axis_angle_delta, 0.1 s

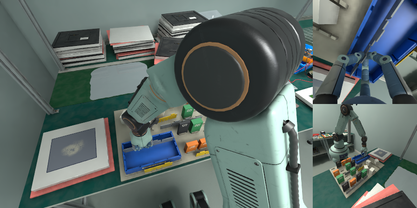R 346 175 813, 5 -2 -100, -100 0 -5, 0, tips 0 -9 147, 6 5 146, -6 5 146. Base. Camera 53 190 1437, 63 -17 -75, -26 -96 0

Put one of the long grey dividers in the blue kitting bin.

position: 0.0 0.0 -1.3; rotation: 0.30 -0.91 -0.28 0.1; gripper: 0.0; thumb: 0.1 1.3 -0.7; index: -1.0 -0.9 -0.7; middle: 1.0 -0.9 -0.7
base: 0.0 0.0 0.0
